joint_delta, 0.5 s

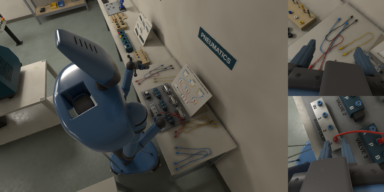R joints -4 -27 136 33 -85 -52, 333 -78 878, 32 56 -77, 87 -50 -1, 26. L joints 20 5 140 0 -95 0, 504 371 1058, 72 26 -64, 34 -94 0, 94. Torso joints 656. Base. Camera -39 -604 2134, 26 51 -82, 82 -57 -10

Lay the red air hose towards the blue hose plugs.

R572498579529399488500 B500500500
